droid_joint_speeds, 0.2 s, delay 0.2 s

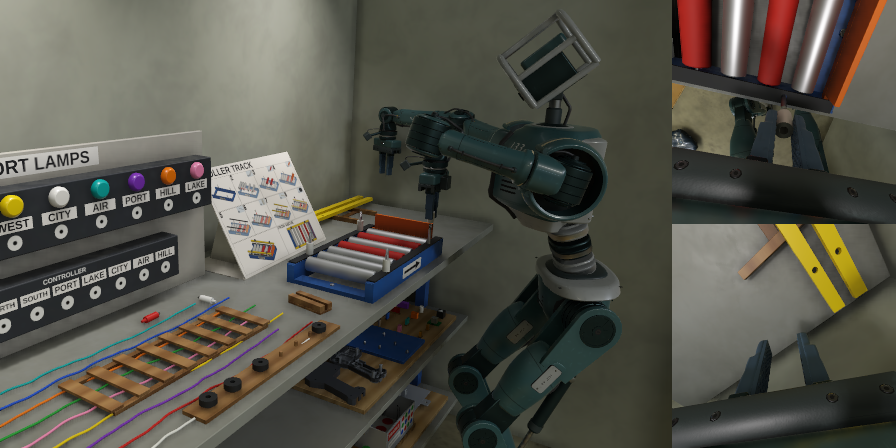R joints 111 66 -121 36 -75 90 -71, 429 -682 971, 0 0 -100, 63 -78 0, 30. L joints 105 -3 -96 102 -76 80 77, 300 -100 960, 0 0 -100, -43 -90 0, 17. Torso joints 357. Base. Camera 449 1520 1365, 7 -96 -27, -100 -8 4

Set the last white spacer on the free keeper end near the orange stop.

[0.00, 0.00, 0.00, 0.01, 0.00, 0.00, 0.00, 0.72, -0.04, 0.00, -0.05, 0.01, -0.05, -0.04, 0.01, 0.94, 0.000, 0.000, 0.000, 0.00]
